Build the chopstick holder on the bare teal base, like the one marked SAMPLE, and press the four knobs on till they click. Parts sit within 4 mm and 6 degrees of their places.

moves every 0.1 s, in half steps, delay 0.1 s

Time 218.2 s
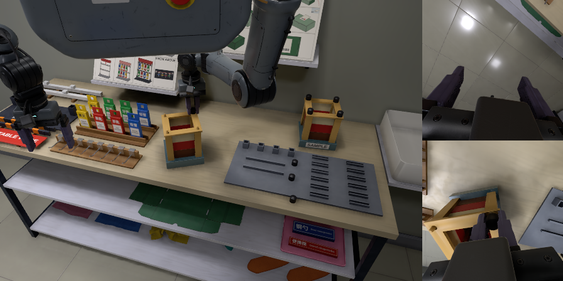C538 R481655494500600500598500520030e526590422 L388630411500600500599500512094e326522388

hold
hold
hold
R498474500500500500503
R505450497
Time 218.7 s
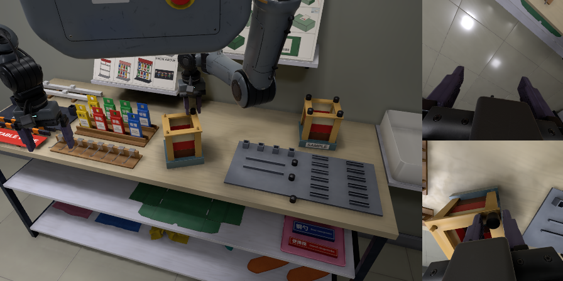C538 R481652494500600500598500520037e524590421 L388630411500600500599500512094e326522388

R531458481
R562482464
R582510452
R584530450
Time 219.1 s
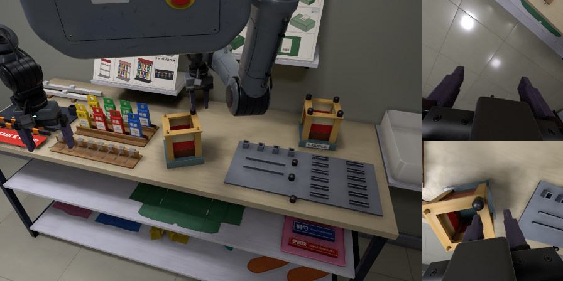C538 R492648487500600500598500520037e523592408 L388630411500600500599500512094e326522388

R586538451
R588540449
R586538449e551500453
R586538449
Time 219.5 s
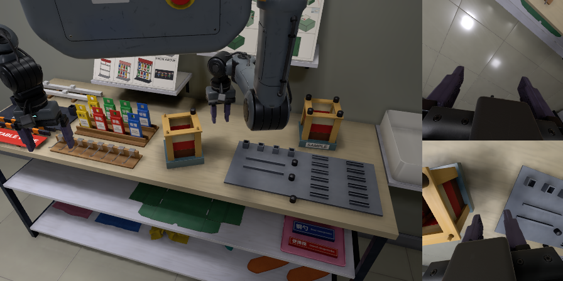C538 R511656475500600500598500520037e534592396 L388630411500600500599500512094e326522388

R586538451
R586538449
R586538451
R586538451
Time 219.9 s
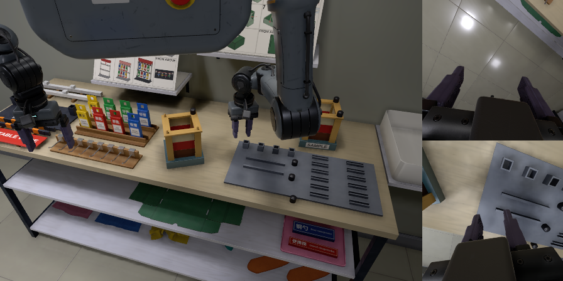C538 R531665464500600500598500520037e549590386 L388630411500600500599500512094e326522388

R586538449
R586538449
R586538451
R586538451
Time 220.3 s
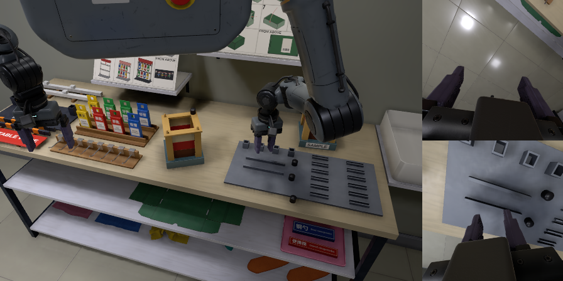C538 R552674452500600500598500520037e565583378 L388630411500600500599500512094e326522388

R584538448
R582536450
R569530461
R550520473
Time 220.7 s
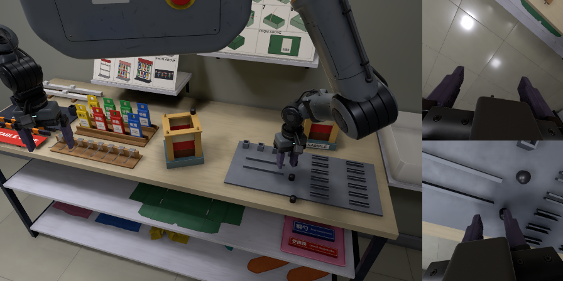C538 R569681442500600500598500520037e574576373 L388630411500600500599500512094e326522388

R524510485
hold
hold
hold
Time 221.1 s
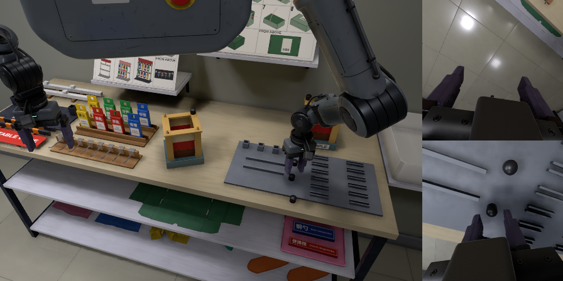C538 R570682441500600500598500520037e575575372 L388630411500600500599500512094e326522388

hold
Re517492508
Re529486515
Re533484518
R500500500497496495500
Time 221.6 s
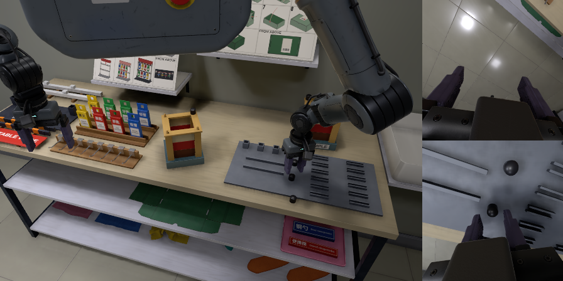C538 R570682441500600500598500520037e580573375 L388630411500600500599500512094e326522388

R500500500495490488500
R500498500492484484500
R502496500487480478500
R502494500483480477500
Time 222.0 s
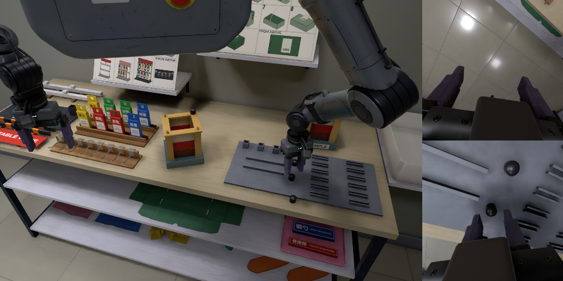C538 R571682441510599495595492529037e581573379 L388630411500600500599500512094e326522388

R500494500480480479500
R502494500478480478500
R502494500476480480500
R500494498473482483500
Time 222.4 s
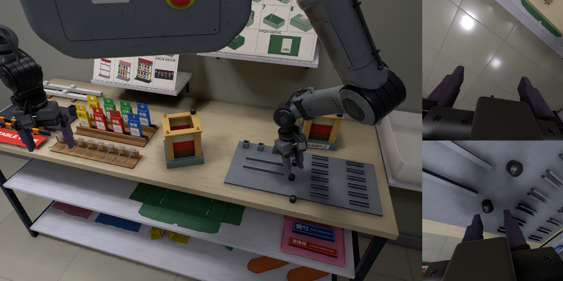C538 R571680441528595483587482545037e578578387 L388630411500600500599500512094e326522388

R499492498471484485500
R498492500468486486500
R498492500466486488500
R499492498465488492500
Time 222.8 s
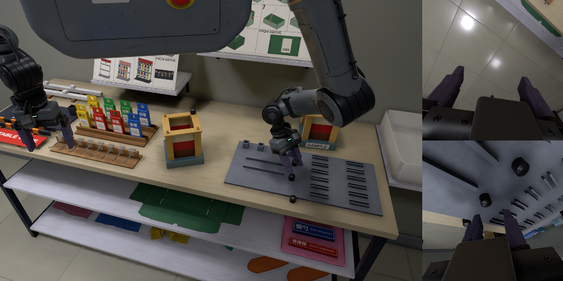C538 R571679441541585467579485559037e566585395 L388630411500600500599500512094e326522388

R499492498465490493500
R496492499470490495500
R496494499476494496500
R499496498486498499500
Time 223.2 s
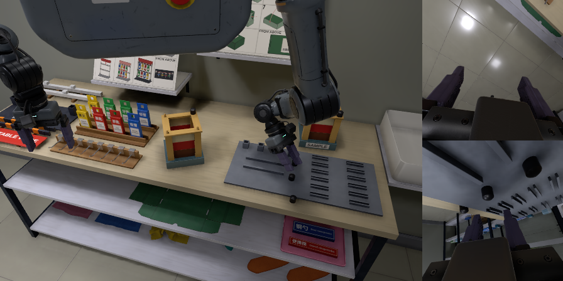C538 R570677440548573451573497568037e556589403 L388630411500600500599500512094e326522388

hold
hold
R502502499502502507500
R500504498506504516500
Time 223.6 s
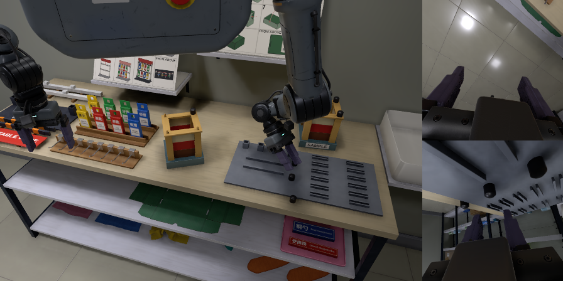C538 R570677440547572449573500568037e555589403 L388630411500600500599500512094e326522388

R499504498513508524500
R497504497516508528500
R499504498518508529500
R498504500522506530500e503496451
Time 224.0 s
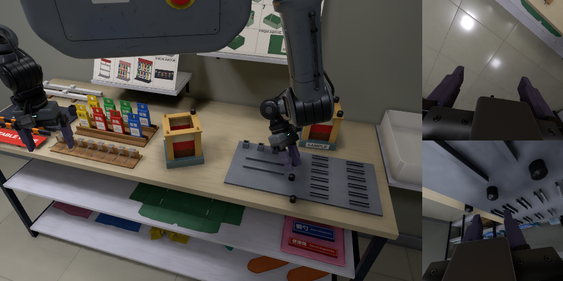C538 R570678440530584454576508565037e556589396 L388630411500600500599500512094e326522388

R500502500524504526500
R500502500527504525500
R501502502530502522500
R501502502533498518500
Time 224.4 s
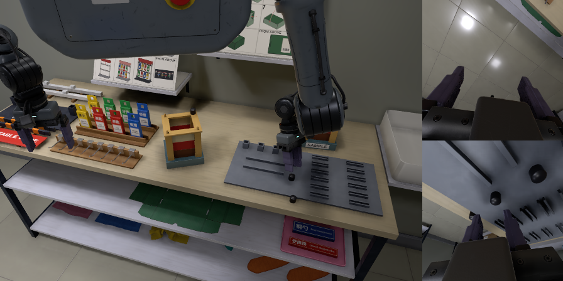C538 R570678440509596474576510564037e561586384 L388630411500600500599500512094e326522388

R501502502533496516500e544462430
R501504504532496512500
R501516504525496508500
R501524502517498504500
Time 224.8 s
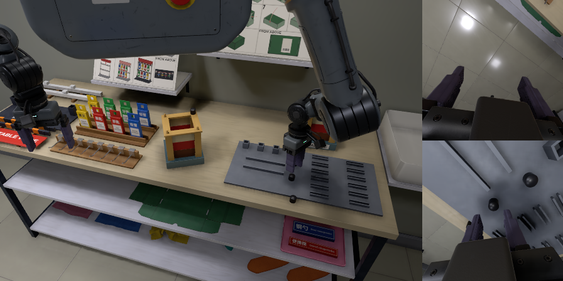C538 R570680441501600496573502568037e569579372 L388630411500600500599500512094e326522388

R500518500
hold
hold
hold
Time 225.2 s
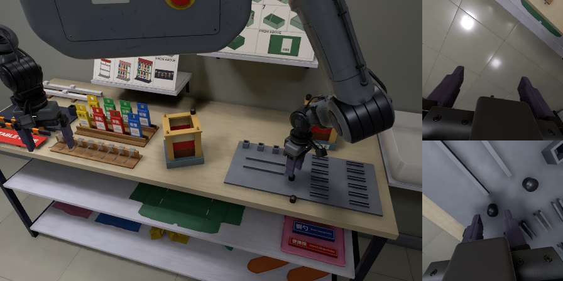C538 R570682441500600500573500568037e570578370 L388630411500600500599500512094e326522388

R500518500500498500500
R500538500
R502542500
R502534500
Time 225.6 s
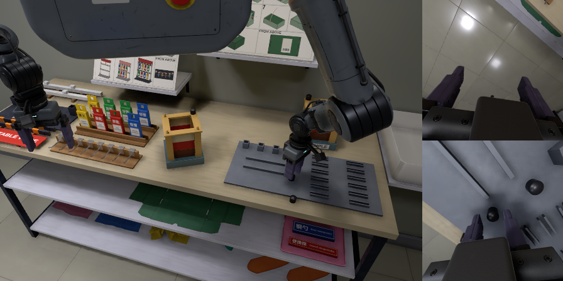C538 R570689441500600500573500569037e570579373 L388630411500600500599500512094e326522388

R500520500
hold
hold
hold
R500500500500500500463
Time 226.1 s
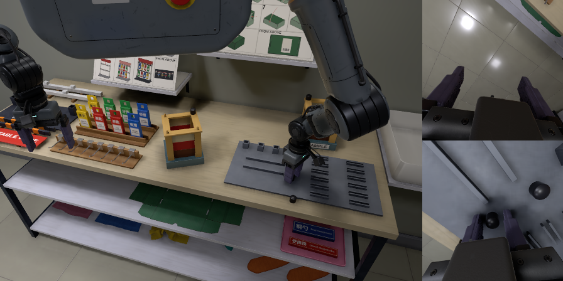C538 R570691441500600500573500569037e570579375 L388630411500600500599500512094e326522388

hold
hold
hold
hold
hold
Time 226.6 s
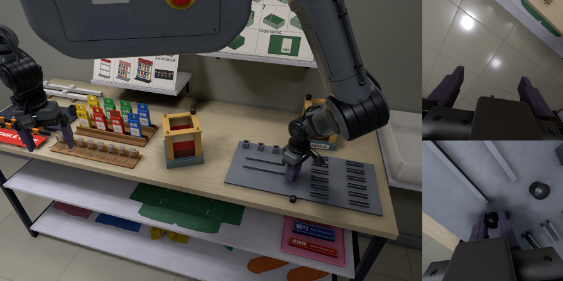C538 R570691441500600500573500569021e570579375 L388630411500600500599500512094e326522388

R500486500
R500460500
R495432503
R482414506
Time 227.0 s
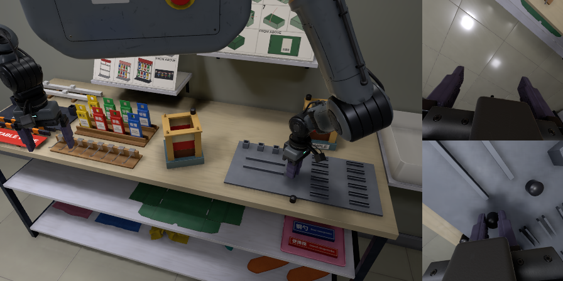C538 R569680441500600500573500569021e570578371 L388630411500600500599500512094e326522388

R459418515
R432440527
R411460538e449530516
R404470541e441534525
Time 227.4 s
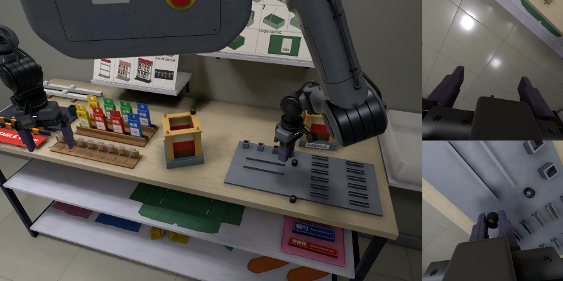C538 R557668446500600500573500569021e563581370 L388630411500600500599500512094e326522388

R402472540
R404472541
R404474541
R402474538
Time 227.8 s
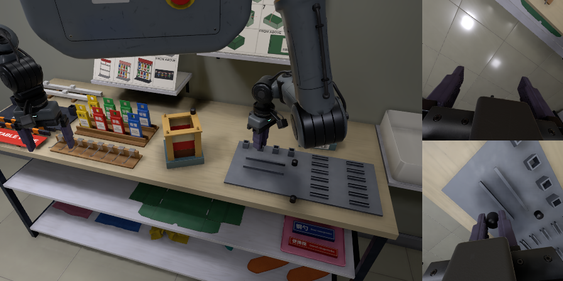C538 R535662455500600500573500569021e549587377 L388630411500600500599500512094e326522388

R404474539
R404474539
R404472541
R404472539
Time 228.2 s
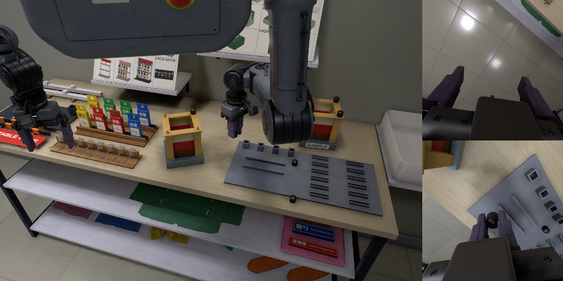C538 R514656464500600500573500569021e537591385 L388630411500600500599500512094e326522388

R404474539
R404474539
R404472541
R404472539
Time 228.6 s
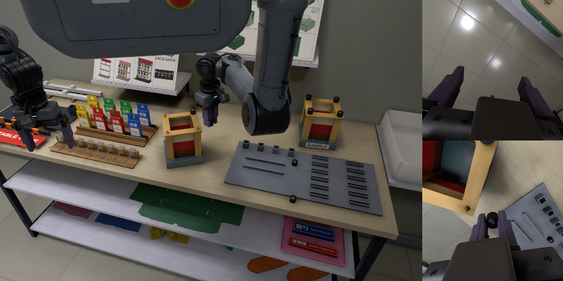C538 R492650473500600500573500569021e528592397 L388630411500600500599500512094e326522388

R404474539
R404474539
R406472539
R404472539
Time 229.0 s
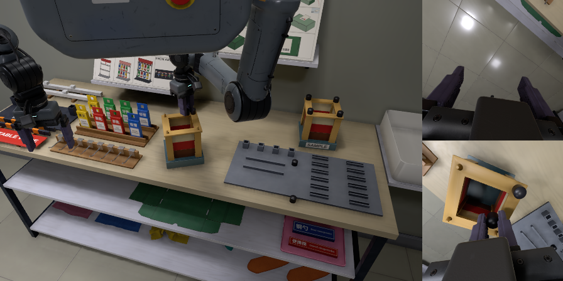C538 R471644481500600500573500569021e518591411 L388630411500600500599500512094e326522388

R411484536
R425506531
R452526519
R480540507
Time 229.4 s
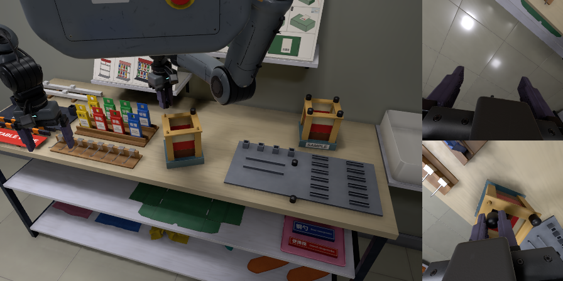C538 R455645488501600500573500569021e513587424 L388630411500600500599500512094e326522388

R498536500
R502518499
hold
hold
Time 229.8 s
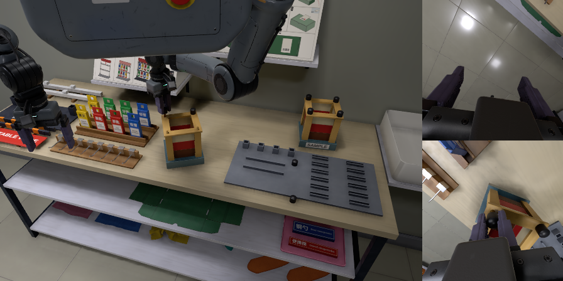C538 R455650488500600500573500569021e515587426 L388630411500600500599500512094e326522388

hold
R500506500
R500510502
R500512502
R500512500
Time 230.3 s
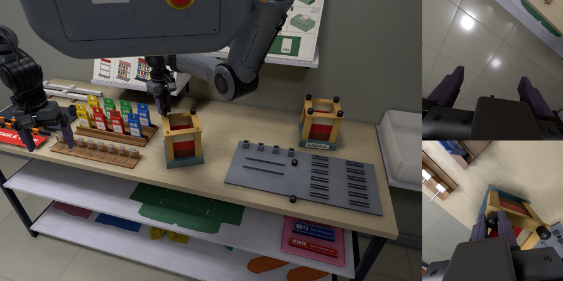C538 R455651488500600500573500569021e515587427 L388630411500600500599500512094e326522388

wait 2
R500500500
hold
R502502500
R502510500
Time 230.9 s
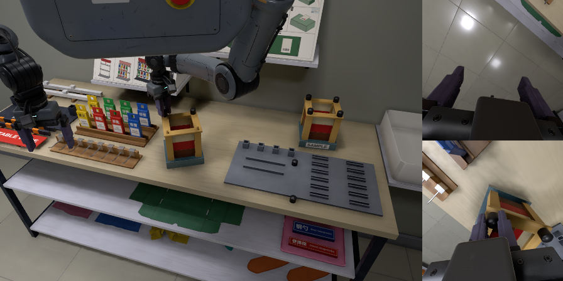C538 R455653488500600500573500569021e515587427 L388630411500600500599500512094e326522388

R502518499
R502518499
R503516497
R506522493
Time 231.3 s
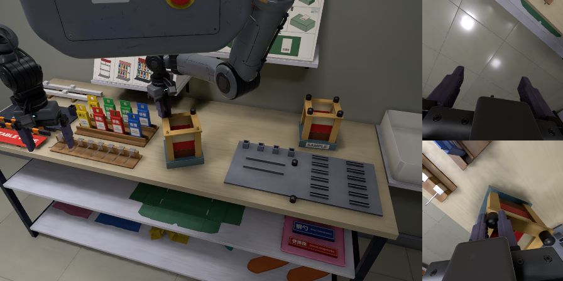C538 R454654489500600500573500569021e516587428 L388630412500600500599500512094e326522388

R506526491
hold
hold
R503508495
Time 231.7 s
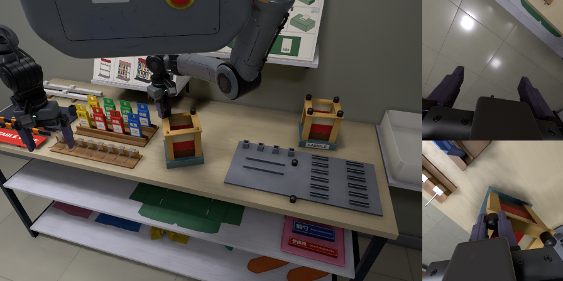C538 R455655489499600501573500569020e517587428 L388630412500600500599500512094e326522388

R502498499
R500494500
hold
hold
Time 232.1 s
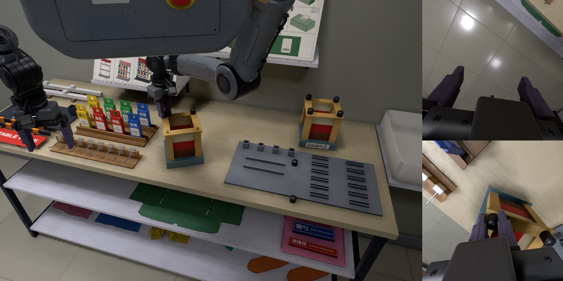C538 R455655488500600500573500569020e516587428 L388630411500600500599500512094e326522388

hold
R500498500500502500514
hold
hold
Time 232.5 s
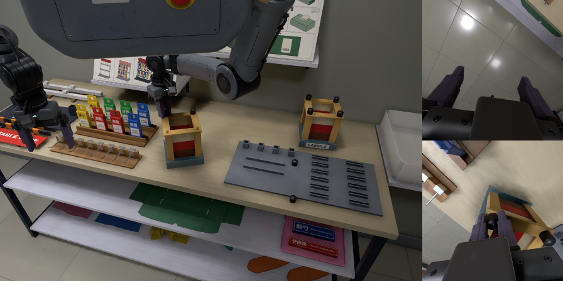C538 R455654488499600500573500568020e516587428 L388630411500600500599500512094e326522388

hold
R500500500
hold
hold
hold
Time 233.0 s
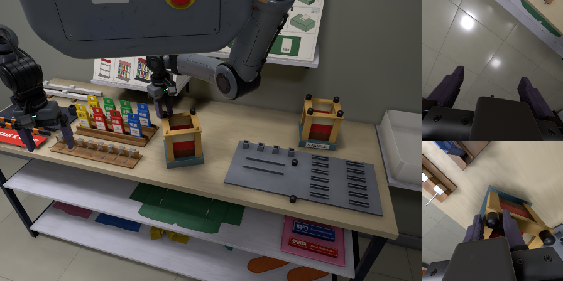C538 R455654488500600500573500568034e516587428 L388630411500600500599500512094e326522388

R500472500500498500503
R504444499
R529442492500500500500
R559454485
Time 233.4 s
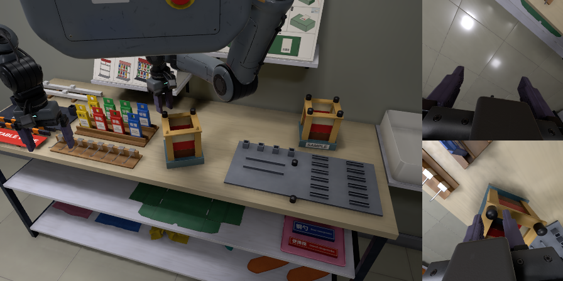C538 R457645488499600500573501569035e514588422 L388630411500600500599500512094e326522388

R587488480e516516444
R598518478
R604532478
R605532476
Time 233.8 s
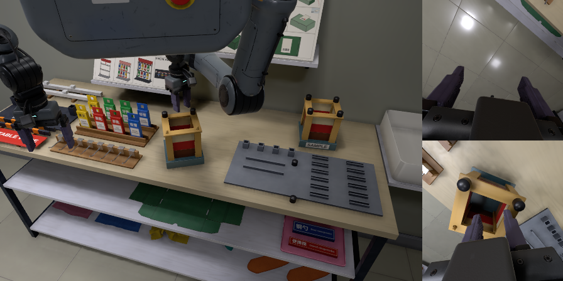C538 R478646483499600500573500568037e520591410 L388630411500600500599500512094e326522388

R605532476
R602532477
R602530477
R602530477
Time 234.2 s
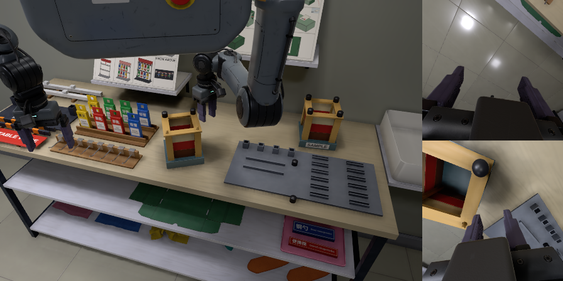C538 R500653478499600500573500569037e529593400 L388630411500600500599500512094e326522388

R603532475
R603532475
R602530477
R602530477e556494483
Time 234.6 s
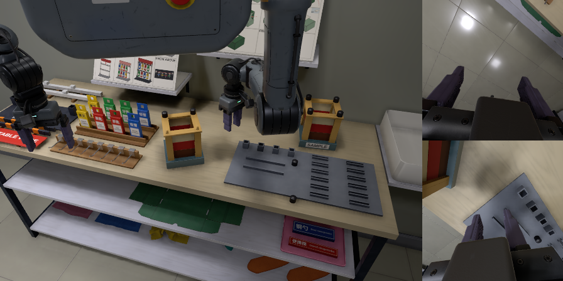C538 R526661472499600500573500569037e539592392 L388630411500600500599500512094e326522388

R602530477
R605530476
R603532475
R602532477
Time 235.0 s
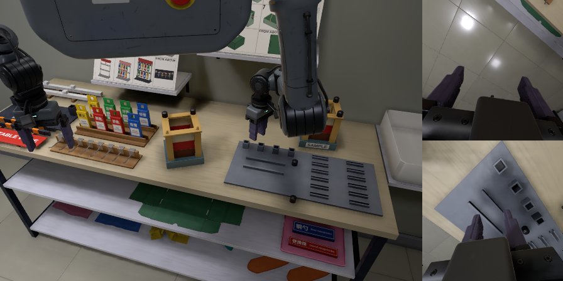C538 R546667467500600500573501569037e553589389 L388630411500600500599500512094e326522388

R602530477
R602530477
R602530477
R593532479
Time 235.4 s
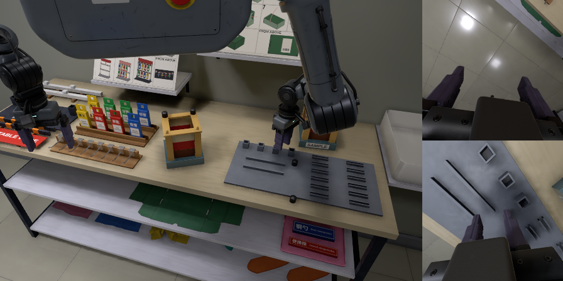C538 R572675462499600500573501568037e566584387 L388630411500600500599500512094e326522388

R561542486
R526546494
R504530499
R500510500
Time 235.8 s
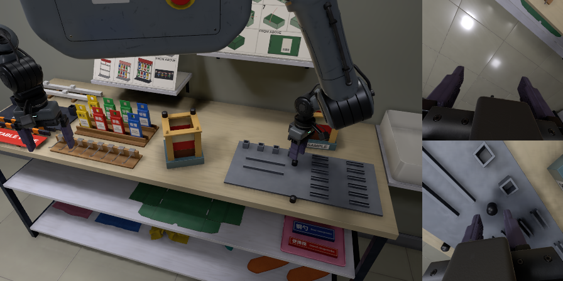C538 R577682460499600500573501568037e570583389 L388630411500600500599500512094e326522388

hold
hold
R498518500
R498536500
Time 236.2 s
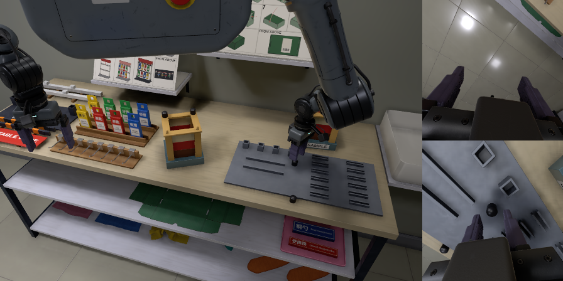C538 R577684460500600500573500568037e570583389 L388630411500600500599500512094e326522388

R498540500
R498534500
R500520500
hold
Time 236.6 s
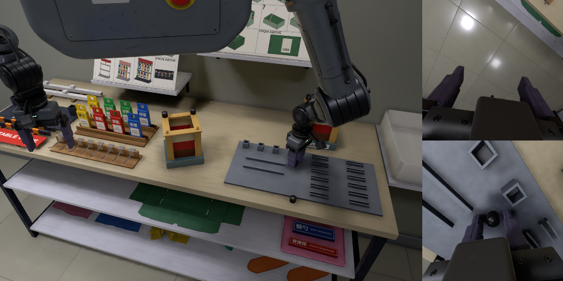C538 R577691460500600500573500568037e570583392 L388630411500600500599500512094e326522388

hold
hold
R498500500500500500463
hold
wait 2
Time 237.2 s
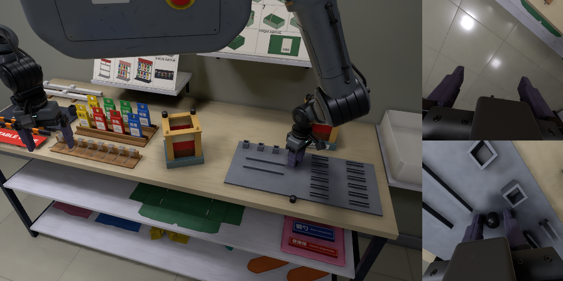C538 R577691460500600500573500568033e570583392 L388630411500600500599500512094e326522388

hold
hold
R498496500
R487480501
